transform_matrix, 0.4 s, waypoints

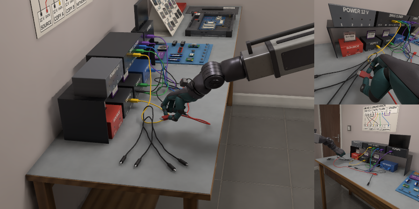R 683 213 72, 25 43 -87, 81 -58 -6, 0, tips 17 36 104, 20 62 104, 7 32 70, -8 29 65, -17 31 57. Base. Camera 180 1363 777, 38 -80 -46, -91 -41 -4
matrix: 0.534 0.809 0.246 0.683 0.686 -0.585 0.433 0.213 0.494 -0.062 -0.867 0.072; gripper: 0.000; thumb: 0.017 0.036 0.104; index: 0.020 0.062 0.104; middle: 0.007 0.032 0.070; ring: -0.008 0.029 0.065; little: -0.017 0.031 0.057
base: 0.000 0.000 0.000

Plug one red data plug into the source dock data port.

matrix: 0.783 0.465 0.412 0.747 0.375 -0.882 0.284 0.180 0.496 -0.068 -0.866 0.068; thumb: 0.022 0.056 0.091; index: 0.022 0.045 0.093; ring: -0.008 0.029 0.063; little: -0.016 0.031 0.058
